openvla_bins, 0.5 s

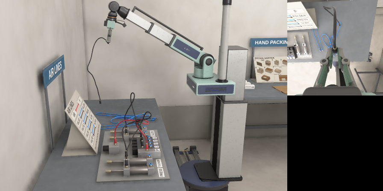R -242 -385 2057, -18 95 27, -7 -28 96, 12. Base. Camera 1591, -1 -96 -28

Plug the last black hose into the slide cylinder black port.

128 128 128 128 128 128 0 128 128 128
